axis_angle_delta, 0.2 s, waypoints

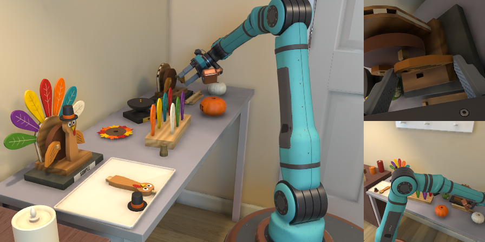R 620 -483 81, 67 43 -61, -9 -76 -64, 77. Base. Camera 109 1137 556, 28 -88 -37, -95 -31 2

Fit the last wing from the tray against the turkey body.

position: 1.3 -0.2 0.2; rotation: 0.02 1.00 -0.01 1.7; gripper: 6.7
base: 0.0 0.0 0.0
